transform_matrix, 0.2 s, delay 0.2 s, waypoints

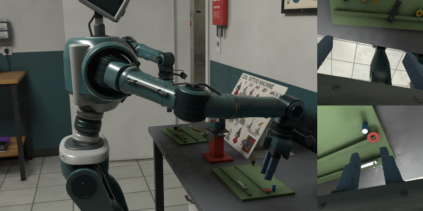R 479 -410 920, -25 10 -96, -18 -98 -5, 31. L 314 252 990, -1 0 -100, -1 -100 0, 110. Base. Camera -25 -1442 1379, 17 96 -22, 98 -18 -3
right matrix: 0.951 -0.183 -0.251 0.479 -0.163 -0.982 0.099 -0.410 -0.264 -0.053 -0.963 0.920; gripper: 0.031
left matrix: 1.000 -0.010 -0.008 0.314 -0.010 -1.000 -0.002 0.252 -0.008 0.002 -1.000 0.990; gripper: 0.110
base: 0.000 0.000 0.000

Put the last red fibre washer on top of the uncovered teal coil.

right matrix: 0.951 -0.296 -0.087 0.480 -0.293 -0.955 0.041 -0.413 -0.095 -0.014 -0.995 0.915
left matrix: 1.000 -0.001 0.000 0.314 -0.001 -1.000 -0.001 0.251 0.000 0.001 -1.000 0.990
